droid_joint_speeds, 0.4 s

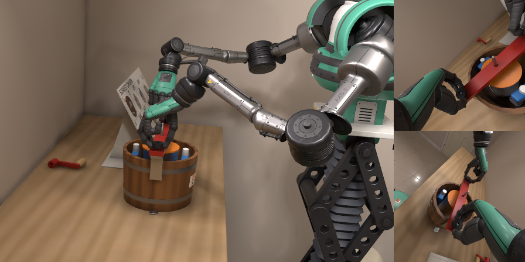R joints 50 36 -49 81 85 -76 -55, 504 -124 211, 0 -2 -100, 11 99 -2, 23, tips 15 28 124, 24 66 125, 7 67 125, -9 40 62, -21 40 56. L joints 34 35 -43 107 27 -76 37, 504 123 209, 0 0 -100, -99 16 0, 23, tips 16 -28 124, 23 -67 125, 6 -65 125, -10 -41 62, -21 -40 56. Torso joints 442. Base. Camera 396 1422 645, 1 -96 -29, -100 -3 8

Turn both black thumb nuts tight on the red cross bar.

[-0.43, 0.18, 0.11, 0.87, -1.55, 0.28, 2.68, 0.91, 0.000, 0.000, 0.000, 0.000, 0.000, 0.000, 0.000, 0.000, 0.000, -0.002, 0.002, -0.008, -0.002, 0.003, -0.007, 0.33, 0.10, -0.06, -0.63, 1.73, 0.27, -2.63, 0.91, 0.000, 0.000, 0.000, 0.000, 0.000, 0.000, 0.000, 0.000, 0.000, 0.000, 0.000, -0.006, -0.001, 0.001, -0.004, 0.004, 0.000, 0.000, 0.000]
